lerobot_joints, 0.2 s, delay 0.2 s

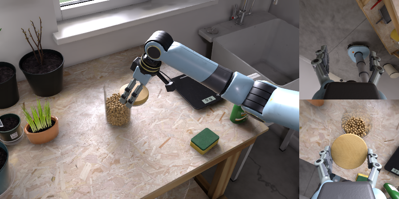R joints 26 48 76 43 -86 5, 523 -595 193, 32 -8 -94, -27 -96 -1, 92. L joints 53 0 62 0 -115 0, 614 241 231, 0 0 -100, 0 -100 0, 104. Torso joints 597. Camera 337 128 865, 13 -72 -68, -97 -22 5
{"right_j1.pos": 25.8, "right_j2.pos": 48.1, "right_j3.pos": 75.8, "right_j4.pos": 43.3, "right_j5.pos": -86.3, "right_j6.pos": 5.0, "right_grip.pos": 88, "left_j1.pos": 53.0, "left_j2.pos": 0.0, "left_j3.pos": 62.0, "left_j4.pos": -0.1, "left_j5.pos": -114.6, "left_j6.pos": 0.1, "left_grip.pos": 100, "t1.pos": 596.6}

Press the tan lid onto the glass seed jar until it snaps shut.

{"right_j1.pos": 47.7, "right_j2.pos": 39.5, "right_j3.pos": 46.9, "right_j4.pos": 28.0, "right_j5.pos": -80.8, "right_j6.pos": -6.2, "right_grip.pos": 67, "left_j1.pos": 53.0, "left_j2.pos": 0.0, "left_j3.pos": 62.0, "left_j4.pos": 0.0, "left_j5.pos": -114.7, "left_j6.pos": 0.1, "left_grip.pos": 100, "t1.pos": 596.7}
